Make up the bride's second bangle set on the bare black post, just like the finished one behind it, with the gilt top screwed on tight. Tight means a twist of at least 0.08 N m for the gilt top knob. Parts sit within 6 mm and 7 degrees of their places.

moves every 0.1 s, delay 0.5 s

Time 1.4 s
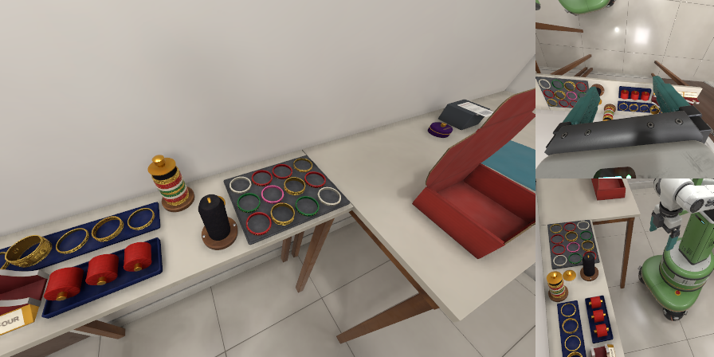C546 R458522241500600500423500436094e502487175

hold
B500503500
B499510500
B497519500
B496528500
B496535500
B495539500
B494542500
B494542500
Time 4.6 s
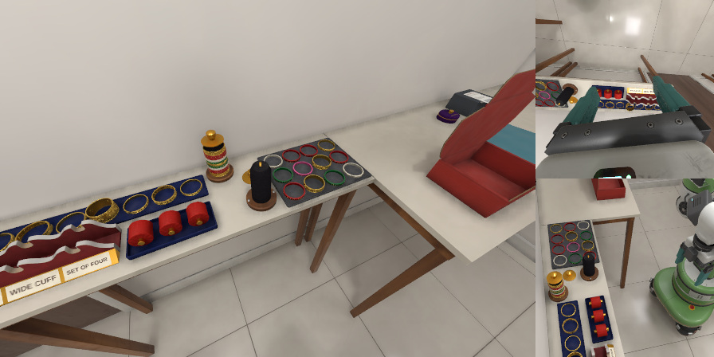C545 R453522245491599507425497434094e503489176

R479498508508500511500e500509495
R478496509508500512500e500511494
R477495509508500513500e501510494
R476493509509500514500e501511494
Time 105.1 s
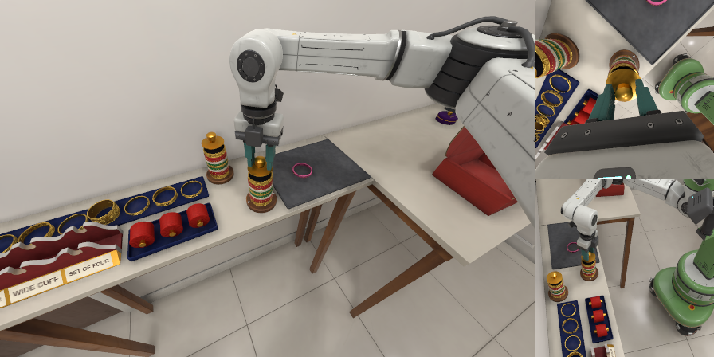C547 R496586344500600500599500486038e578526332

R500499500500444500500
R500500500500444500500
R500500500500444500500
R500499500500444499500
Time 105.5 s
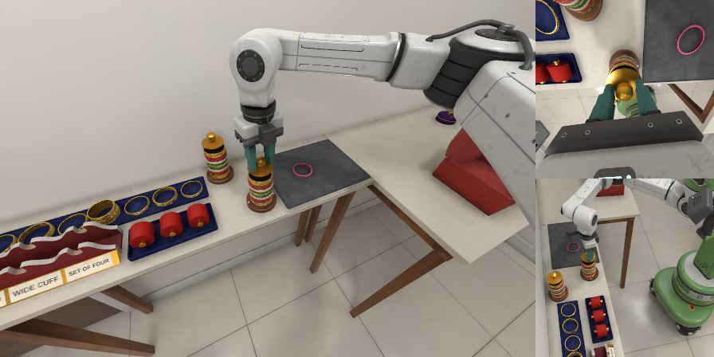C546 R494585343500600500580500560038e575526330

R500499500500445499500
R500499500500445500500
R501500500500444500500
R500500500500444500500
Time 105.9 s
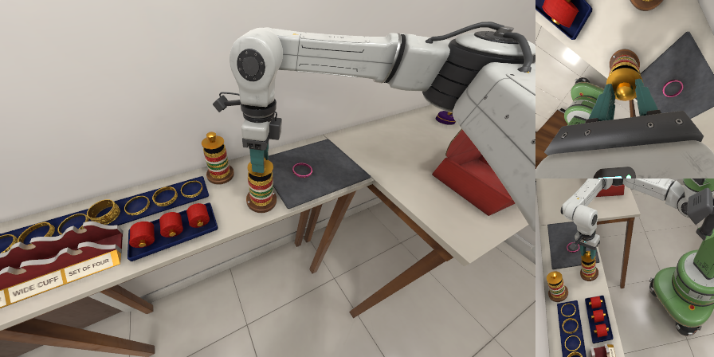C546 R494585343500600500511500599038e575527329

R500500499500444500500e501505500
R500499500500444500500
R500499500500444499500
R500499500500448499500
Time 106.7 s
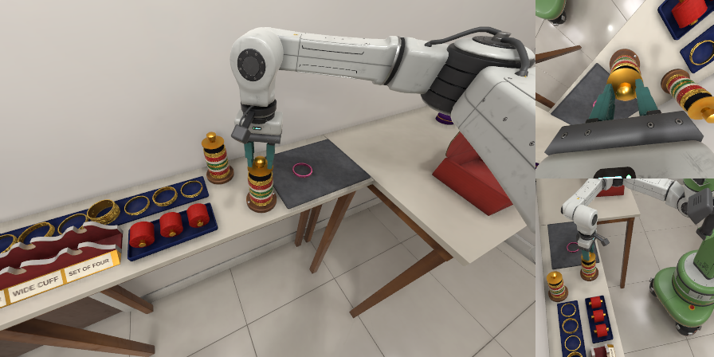C546 R494585344500600500400500505038e575528330

hold
hold
hold
hold
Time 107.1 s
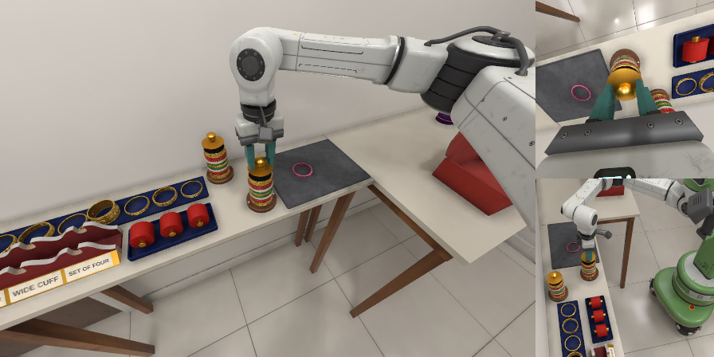C547 R496585344500600500407500464038e577529332

hold
hold
R501500500500500500494
hold
hold
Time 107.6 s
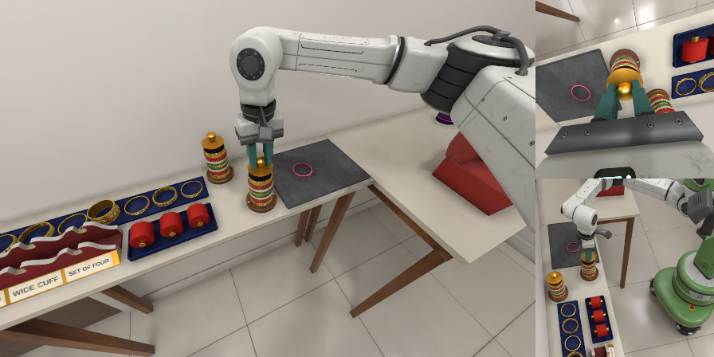C546 R494585343500600500406500466027e575528330

R500500500500523500500
R500500500500545500500
R500500500500555500500
R501500500500555500500e500501500
R501500500500556501500
R501500500500556501500
R500500500500556500500
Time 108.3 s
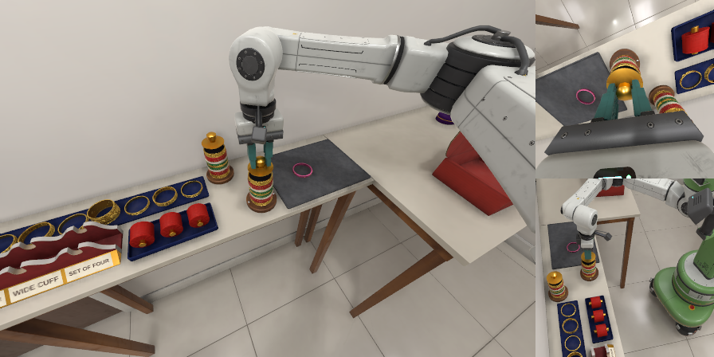C546 R494585344500600500403500478027e575528330

R500500500501556500500
R500500500501556501500e500501500
R501500500501556500500
R501500500501555500500
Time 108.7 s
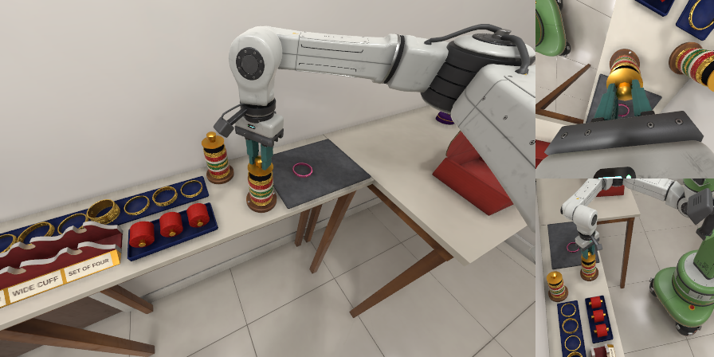C546 R494584343500600500422500563027e575528330

R501500500501555501500
R500500500501556500500
R500500500500556500500
R500500500500556500500
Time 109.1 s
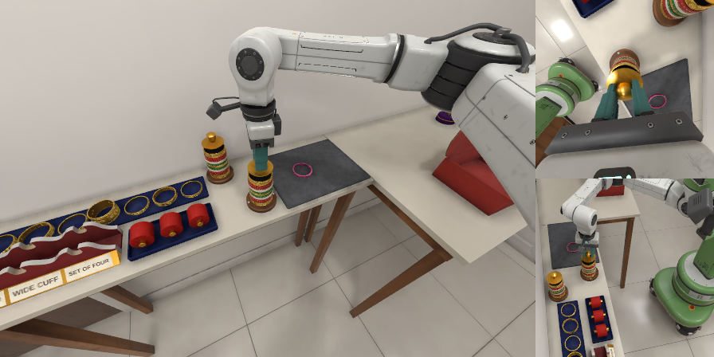C546 R494585343500600500493500600027e575527330

R501500500501556500500
R501500500501556500500e500501500
R501500500500556500500
R500500500500556500500
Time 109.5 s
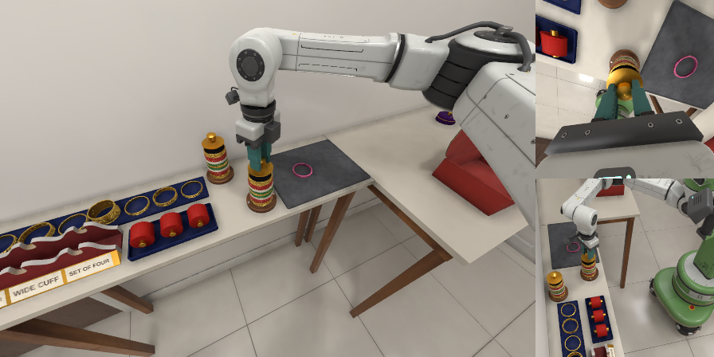C546 R494585343500600500568500574027e575527330

R500500500500555500500
R500500500500555501500
R500500500501556501500
R501500500501556501500
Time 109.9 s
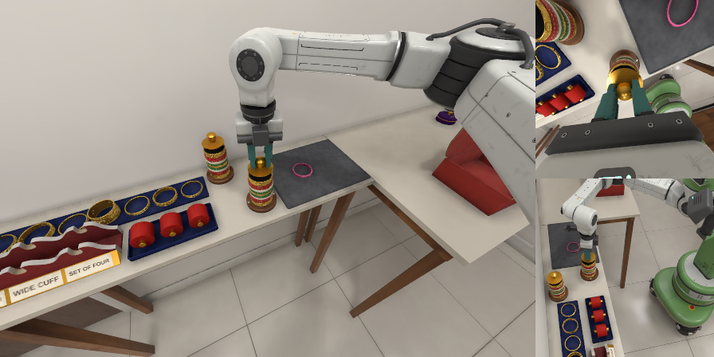C546 R494585344500600500599500512027e575526330

R501500500500552500511
R501500500500533500500
R500500500501513500500
hold
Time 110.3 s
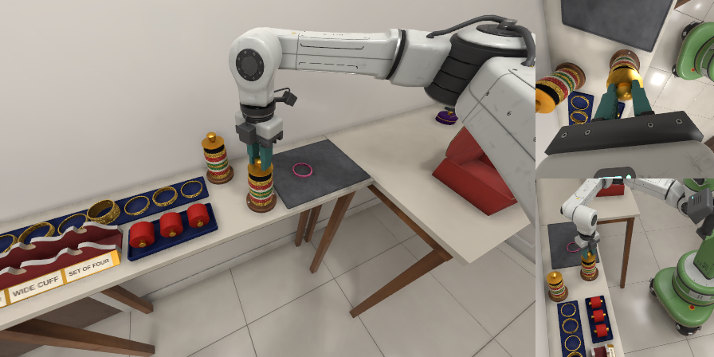C546 R494585343500600500570500429027e575525330

hold
hold
hold
hold
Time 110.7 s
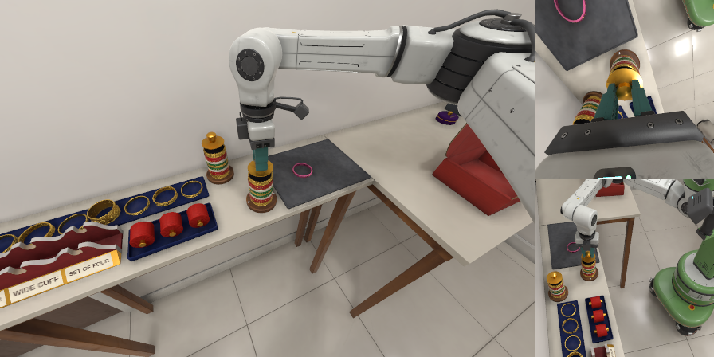C546 R494585343500600500517500402027e575524329

R500499499500478500500
R500499499500455500500
R501500500500446500500e502506500
R500500500500446500500
R500500500500445499500
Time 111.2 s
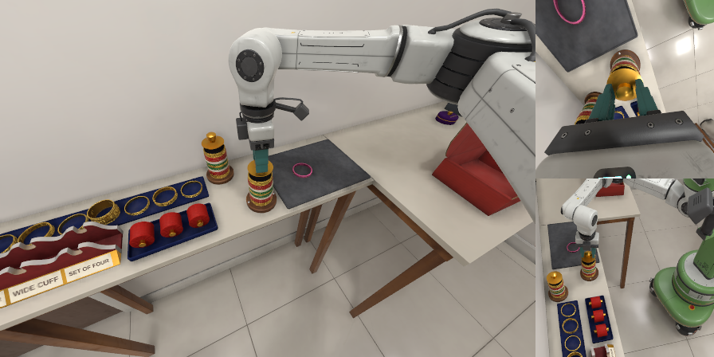C547 R496585344500600500519500402038e577524332

R500500500500445499500
R500500500500445499500
R500499499500445500500
R500499499500445500500
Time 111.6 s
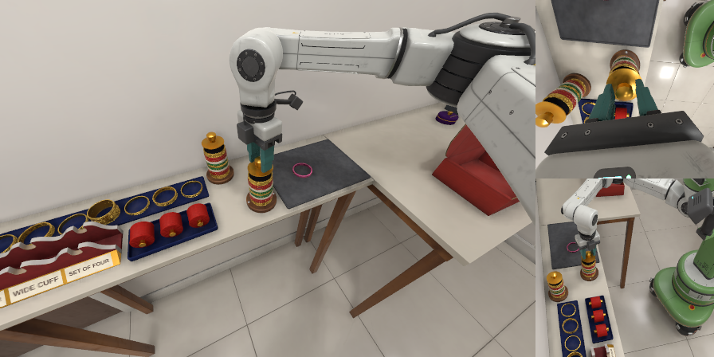C546 R494585344500600501570501429038e575524329

R501500500500445500500
R500500500500445499500e498506501
R500500500500445499500
R499500500500445500500
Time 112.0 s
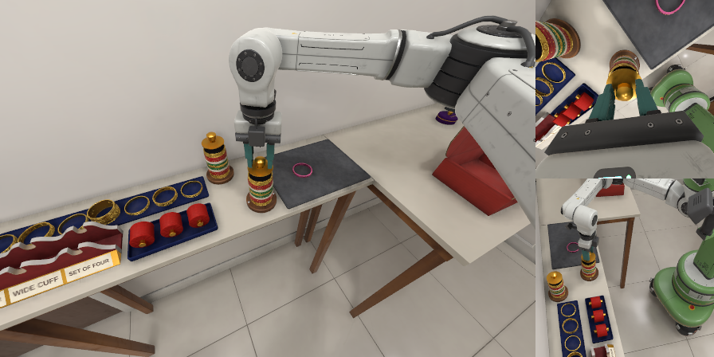C546 R494585343500600501600500501038e575525329

R501501500500446500500
R500499500500446500500
R500499500500445499500
R500499500500445499500
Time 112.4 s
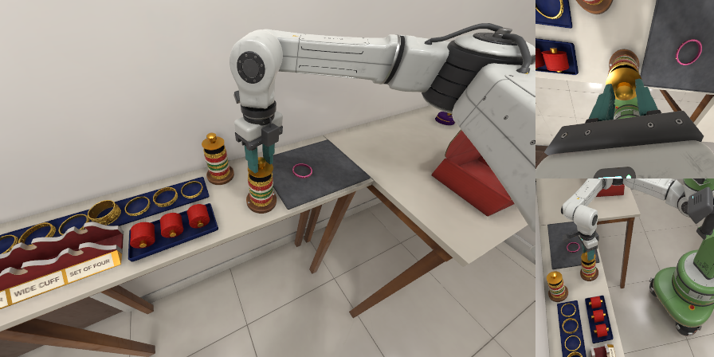C546 R494585343500600500569500573038e575527330

R500500500500445500500e499503500
R500500500500445500500
R500499499500445499500
R500498499500445499500
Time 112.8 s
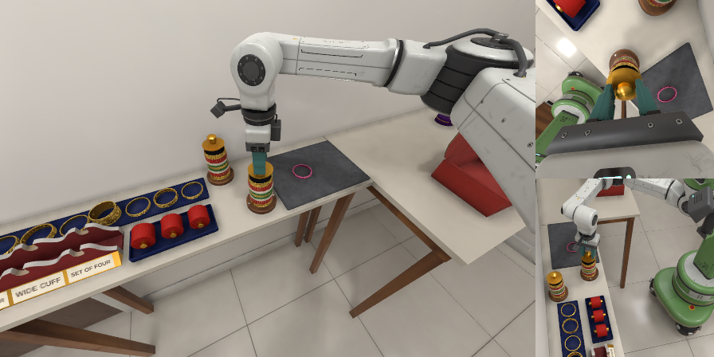C547 R496585340500600500495500600038e577528328

R501500500500445500500
R501500500499445500500
R500500500500449499500
R499500500500468499500
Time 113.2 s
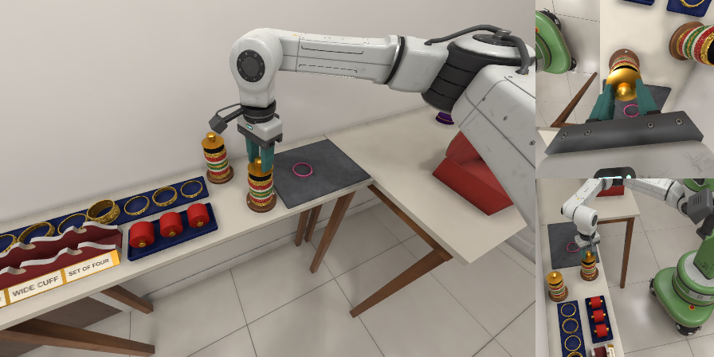C546 R494585344500600501425499567038e575528330

R500500500500488500500
hold
R500500499500500500485
R500499499
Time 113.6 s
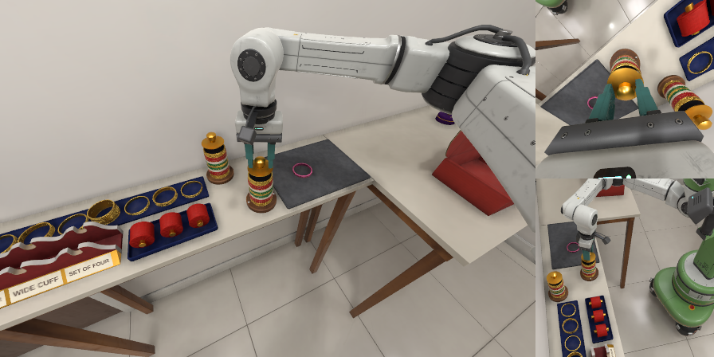C547 R496585344500600500400500491038e578528332

Re501504500
hold
hold
hold
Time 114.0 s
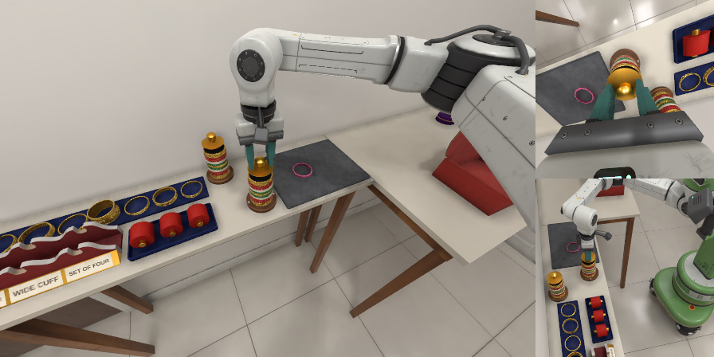C546 R494585344500600500403500474038e575528330

hold
R500500500500500500494
hold
hold
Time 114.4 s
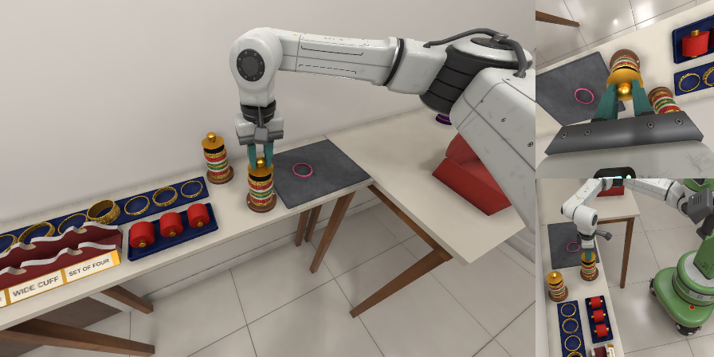C546 R494585343500600500403500474027e575529330

R500500500500522500500
R500500500500544500500
R500500500500554500500
R501500500500555500500
R501500500500555501500
R501500500500555501500
R501500500501555500500
R501500500501555500500e500501500
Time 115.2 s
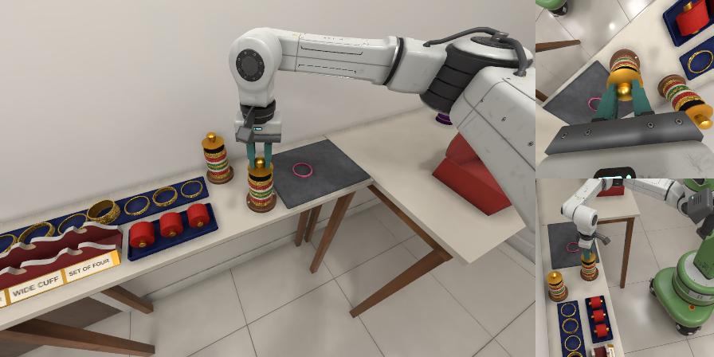C546 R494585343500600500401500514027e575528330

R501500500500555500500
R501500500500555501500
R501500500501555501500
R501500500501555500500
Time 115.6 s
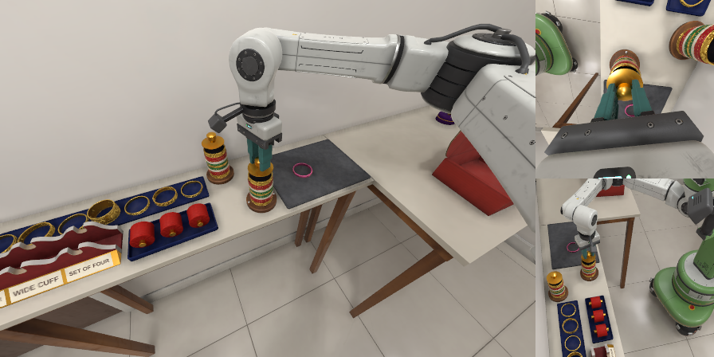C546 R494585343500600500442500581027e575527330

R501500499500554500500
R501500499500554500500
R501500499500555500500e500500500
R501500499500555500500
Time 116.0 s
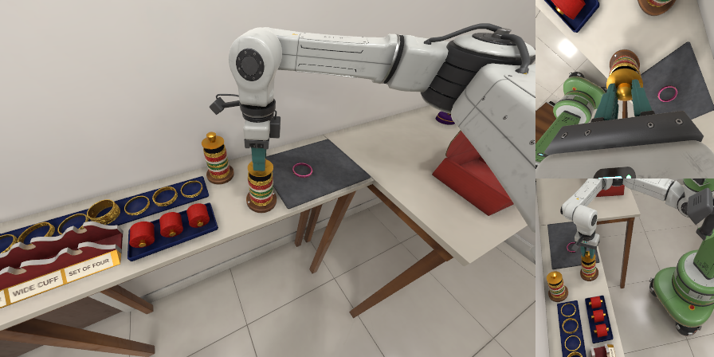C546 R494585343500600500518500598027e575527330

R501500499500555500500
R501500499500555500500
R501500499500555500500
R500500499500555501500
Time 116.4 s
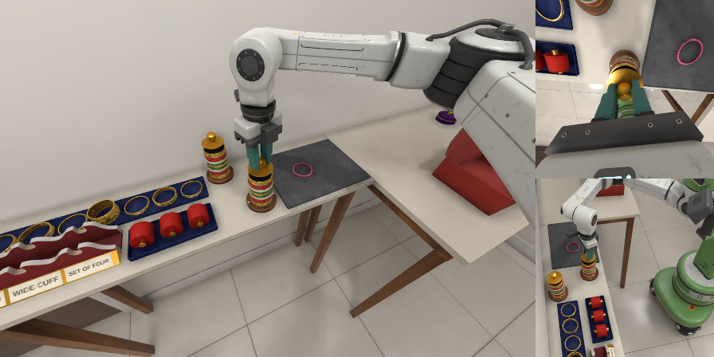C546 R494585344500600500583500556027e575526329

R500500499500555501500e500502500
R500500499500554501500
R500500499500554501500
R500500499500551500511
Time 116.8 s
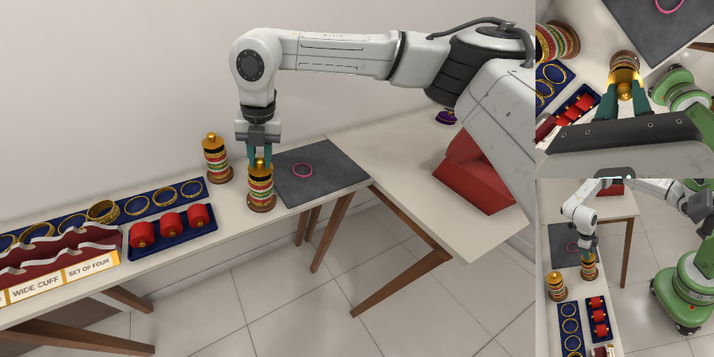C546 R494585344500600500598500479027e575526329

R500500499500533500500
hold
R500500500501502501500
hold
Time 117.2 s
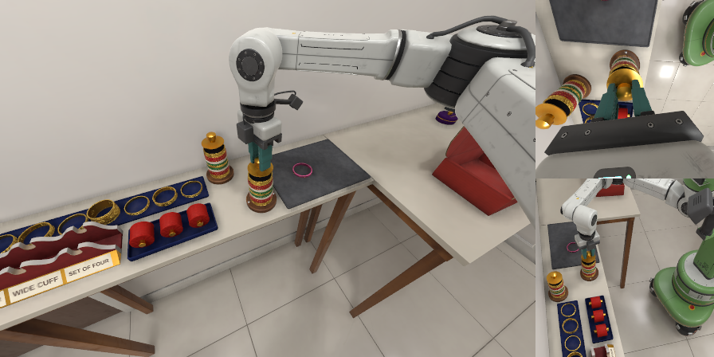C547 R496585344500600500555500417027e577526332

R500499500500500500500
hold
hold
R500500500
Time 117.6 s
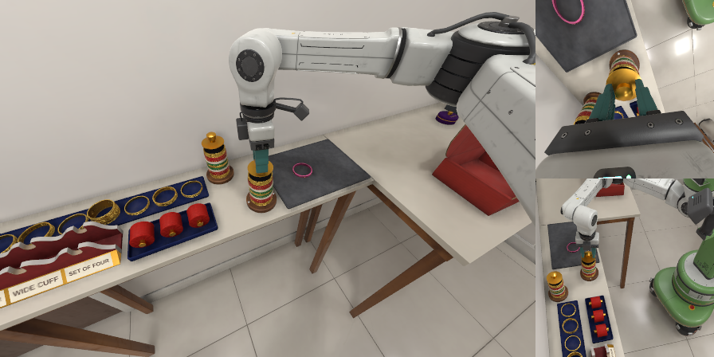C546 R494585343500600500517500401038e575524329

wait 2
R500500500500478500500
R500500500500455500500
R500499500500446500500
R500499500500446499500
R501500500500445499500
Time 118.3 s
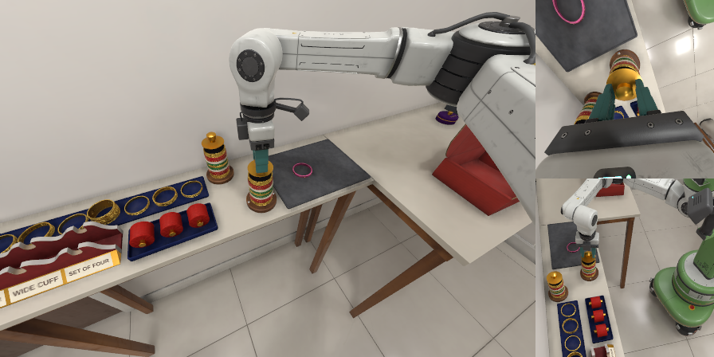C546 R494585343500600500517500401038e575524329

R500500499500445500500
R501500499500445500500
R500500500500445500500e501504500
R500500500500445500500
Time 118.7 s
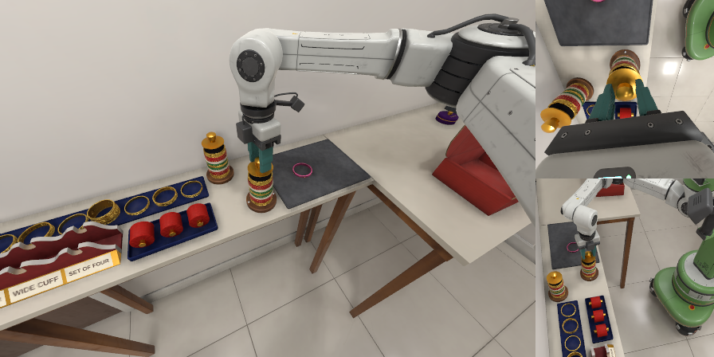C546 R494585343500600500563500422038e575525329

R500499500500445500500
R500499500500445499500
R500500500500445499500
R500500500500445500500
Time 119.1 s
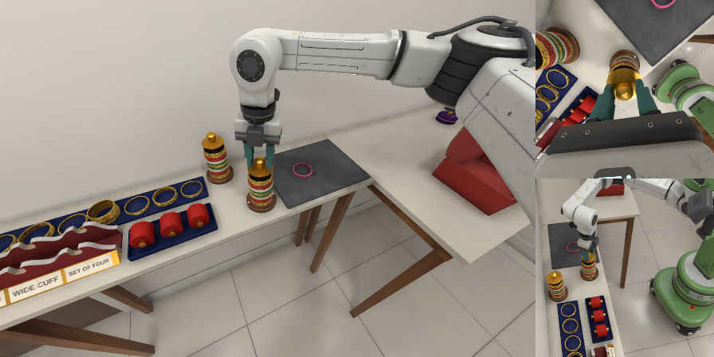C547 R496585344500600500600500493038e577526332

R500499500500446500500
R500499500500446500500e502506500
R500500499500445500500
R501500500500445500500
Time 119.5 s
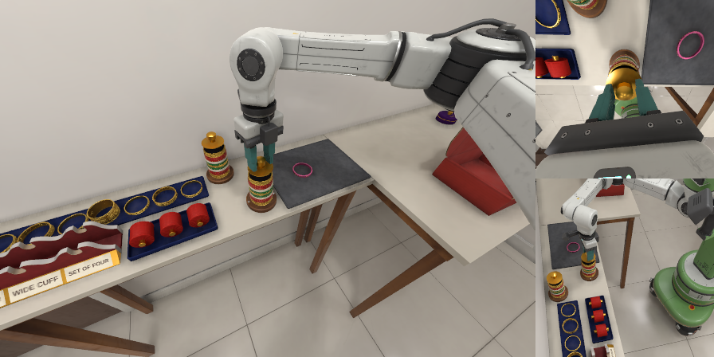C546 R494585343500600500576500565038e575526330

R500500500500445499500
R500499500500445499500
R500500499500445500500
R500500499500445500500
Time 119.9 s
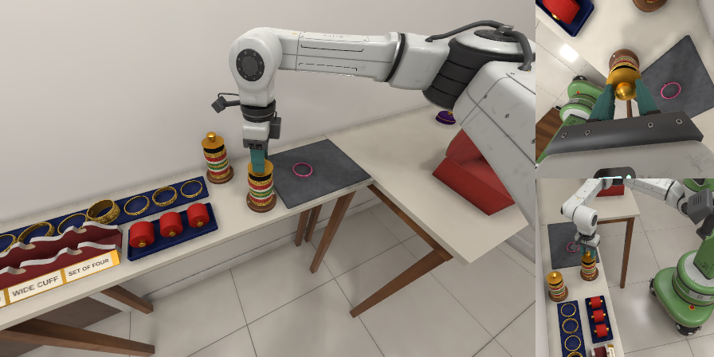C546 R494585344500600500506500600038e575527330

R500500500500449499500
R500499500500468499500
R500499500500488500500
hold
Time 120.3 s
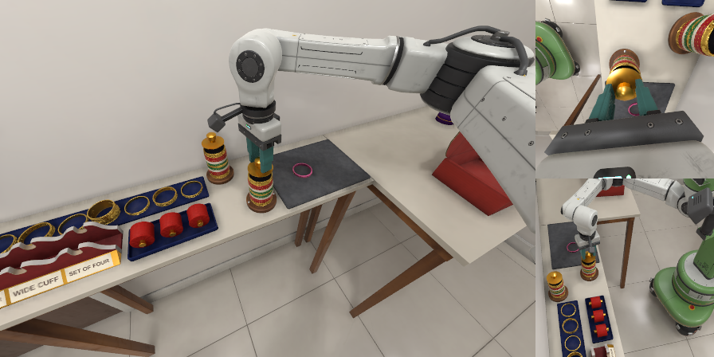C546 R494585344500600500432500574038e575528330

R500500500500500500485
hold
hold
hold
